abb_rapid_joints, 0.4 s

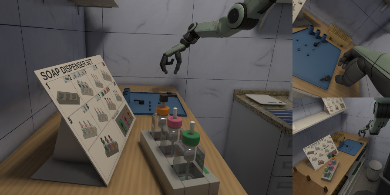R joints 47 42 46 35 -74 -70, 625 -409 152, 0 1 -100, 95 31 0, 34, tips 20 30 149, 31 83 150, 8 83 150, -13 48 80. Torso joints 795. Base. Camera 295 766 341, 36 -89 -28, -92 -39 4
MoveAbsJ [47.1,41.6,46.4,34.7,-74.0,-70.3], vmax, fine, tool0;
g_MoveTo 33.8;
Set_thumb [19.6,29.8,148.7];
Set_index [30.9,82.6,149.6];
Set_middle [8.0,82.8,150.0];
Set_ring [-13.4,48.0,80.1];
Set_torso [794.6];
Set_base [0.0,0.0,0.0];

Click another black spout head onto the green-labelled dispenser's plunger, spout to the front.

MoveAbsJ [47.4,43.8,39.0,36.0,-69.7,-74.4], vmax, fine, tool0;
Set_thumb [19.4,29.8,148.7];
Set_index [30.9,82.4,149.6];
Set_middle [8.1,83.3,150.1];
Set_ring [-13.4,48.0,80.2];
Set_base [0.1,0.0,0.0];
